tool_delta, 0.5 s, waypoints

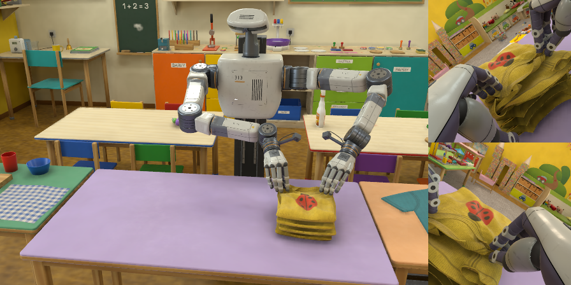R 235 660 1253, 16 88 -44, -4 -44 -90, 0, tips 15 39 126, 22 53 126, 1 51 127, -12 47 121, -28 49 109. L 380 669 1263, -33 92 -23, 48 37 80, 70, tips 15 -4 125, 21 -89 126, 4 -90 125, -12 -90 122, -27 -90 109. Camera 752, 0 37 93, 100 1 0

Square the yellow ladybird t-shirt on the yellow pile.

R501498494495500499500t504535483i497481492m503489494l500501500 L500503500500500500499t500500500i500500500m500500499r500500500l500499500
